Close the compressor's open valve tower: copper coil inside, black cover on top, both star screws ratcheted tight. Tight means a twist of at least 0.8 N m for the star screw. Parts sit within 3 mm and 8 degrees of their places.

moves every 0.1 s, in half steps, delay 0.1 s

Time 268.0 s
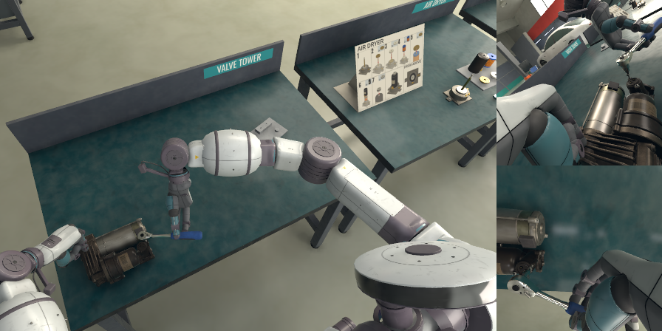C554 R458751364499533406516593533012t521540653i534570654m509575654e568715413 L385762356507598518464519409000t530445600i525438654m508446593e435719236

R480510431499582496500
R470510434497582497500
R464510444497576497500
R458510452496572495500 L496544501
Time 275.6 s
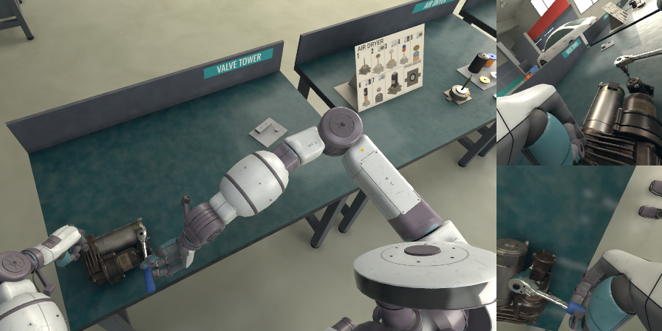C554 R439751338409531474534594495012t521540653i532571654m509575654e569678409 L385762355507598518464520409000t530445600i525437655m508446593e435720236

R451512494496550495500e444536463
R483512501495516497500e486574514
R519510510496476498500e534578555 Li499495501
R545510520496450498500 L497542505
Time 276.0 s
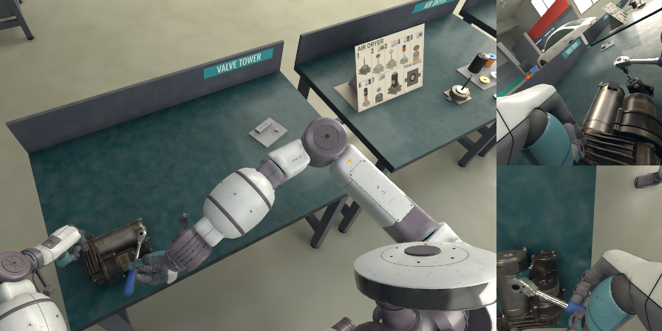C554 R431751337405532501532594485012t521540653i532571654m509575654e559681402 L385762355507598519464520409000t530445600i525436655m508446593e435719236

R550508529495440497500
R546508534495438497500e576576567 L497540503i499495501
R543510540495436497500e567594556
R540512545495436497500 L497542503
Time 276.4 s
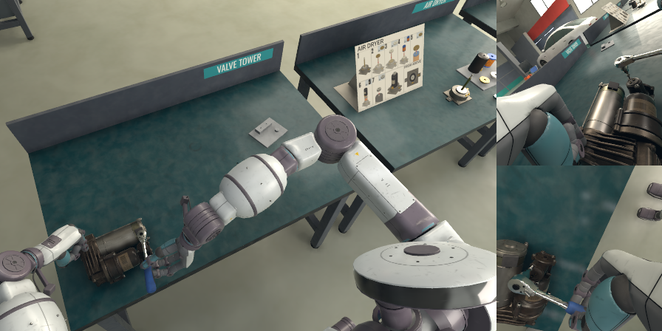C554 R442751339413533464536593499012t522540653i532571654m509575654e573694415 L385762355507598518464520409000t530445600i525437655m508446593e435720236

R535510552495436497500
R531510560495432497500
R525510568496426495500
R518512576497422497500
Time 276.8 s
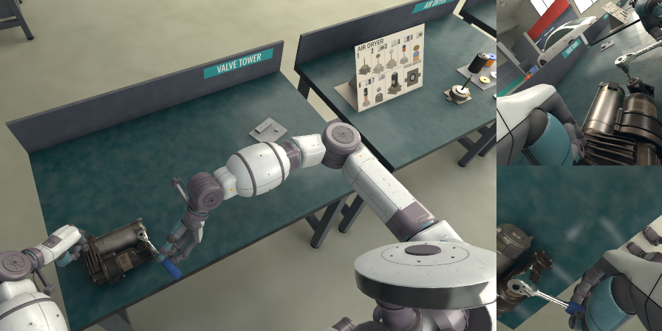C554 R452751347440533427533593516012t521540653i532571654m509575654e581709422 L385762356507598518464520409000t530445600i525437654m508446593e435719236

R508512579497420497500
R497512578496422495500
R486510574498426494500
R478510565499434496500t516548475i499485494
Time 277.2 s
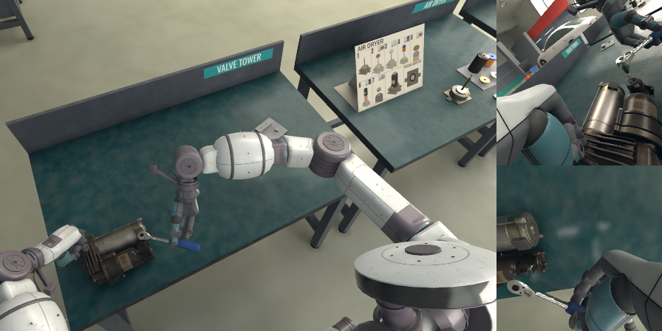C554 R458751361490533406519593531012t521540653i532571654m509575654e572715416 L385762356506598518464519409000t530445600i525438654m508446593e435719236

R480512545500452497500
R491512508500494497500
R502512470502536496500
R505510449502562496500
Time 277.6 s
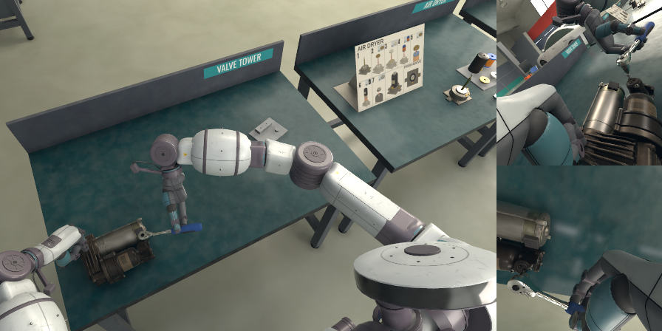C554 R458751369519533407509593535012t521540653i534571654m509575654e559713406 L385762356507598518464520409000t530445600i525437654m508446593e435719236

R498508437499574496500
R490508431497580497500
R480510431497582497500 L496544501i499494501
R471512436499580496500
